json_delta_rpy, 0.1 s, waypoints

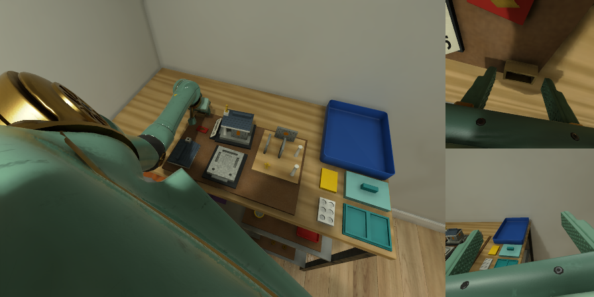R 357 -467 475, 79 61 -7, 61 -79 9, 110. L 464 583 38, 40 24 -88, -51 86 0, 64. Base. Head 46 55. Camera 82 51 669, 40 41 -82, 71 -70 0

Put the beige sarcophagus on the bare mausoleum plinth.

{"right": {"position": {"x": -0.8, "y": -0.3, "z": -0.3}}, "left": {"position": {"x": 0.9, "y": 0.1, "z": -5.3}, "rotation": {"roll": 0.0, "pitch": -0.1, "yaw": 0.0}}, "head": {"pan": -0.3, "tilt": 0.0}}
